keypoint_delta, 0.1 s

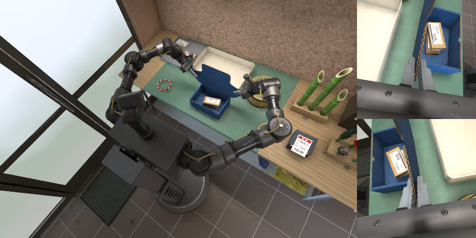R 194 1043 699, -57 71 41, 58 0 81, 6. L -52 1044 875, 57 70 -42, -58 0 -81, 9. Base. Camera 1217, -15 88 45, 99 17 0

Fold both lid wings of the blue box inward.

R500501500503499504498499496 L500499500503501504498500497 B500500500
